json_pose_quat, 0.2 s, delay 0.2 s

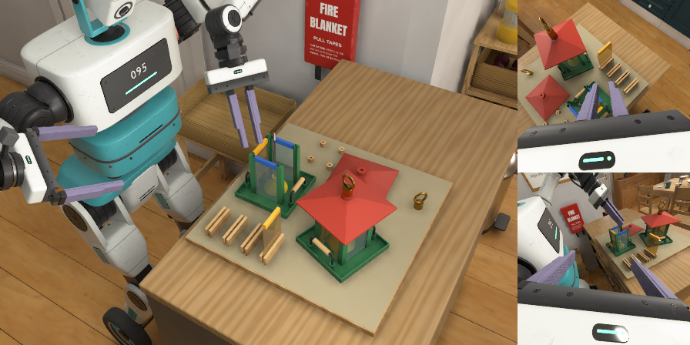R 256 -216 1145, 23 88 -41, 86 -38 -33, 128. L 427 44 1085, 46 -31 -83, -54 -84 1, 23. Base. Camera 1001 -635 1878, -45 54 -71, 80 60 -5
{"right": {"position": [0.256, -0.216, 1.145], "rotation": [0.404, -0.748, -0.382, -0.363], "gripper": 0.128}, "left": {"position": [0.427, 0.044, 1.085], "rotation": [0.087, 0.919, -0.270, 0.276], "gripper": 0.023}, "base": [0.000, 0.000, 0.000]}

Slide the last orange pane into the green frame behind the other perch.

{"left": {"position": [0.463, 0.011, 1.075], "rotation": [0.129, 0.869, -0.400, 0.261], "gripper": 0.028}}
